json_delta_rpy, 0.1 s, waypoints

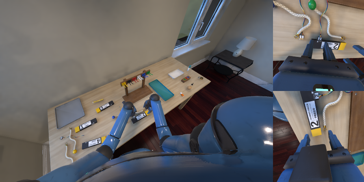R 473 -227 943, 11 16 -98, 96 25 15, 66. L 465 -74 946, 15 -11 -98, 23 -96 14, 35. Base. Camera 103 -20 1764, 60 -16 -79, -26 -96 0

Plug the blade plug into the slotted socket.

{"done": true}
